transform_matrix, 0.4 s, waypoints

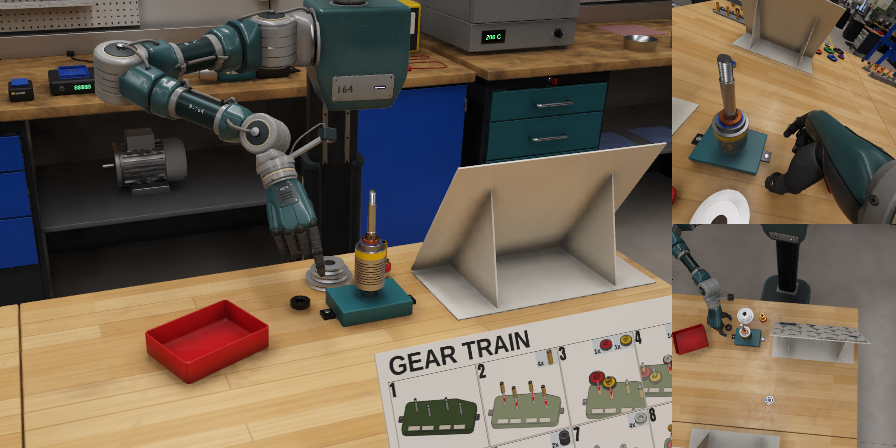R 532 -171 967, -1 30 -96, 100 -4 -3, 46, tips 15 5 125, 15 88 126, 6 44 74, -10 40 66, -21 39 59. Base. Camera 1737 -421 1583, -89 21 -41, 22 97 1
matrix: 0.047 0.999 -0.012 0.532 0.955 -0.041 0.295 -0.171 0.294 -0.025 -0.955 0.967; gripper: 0.046; thumb: 0.015 0.005 0.125; index: 0.015 0.088 0.126; middle: 0.006 0.044 0.074; ring: -0.010 0.040 0.066; little: -0.021 0.039 0.059
base: 0.000 0.000 0.000

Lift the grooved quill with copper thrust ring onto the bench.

matrix: -0.096 0.994 -0.052 0.546 0.872 0.109 0.477 -0.136 0.479 0.001 -0.878 0.990; gripper: 0.043; thumb: 0.015 0.006 0.124; index: 0.015 0.088 0.125
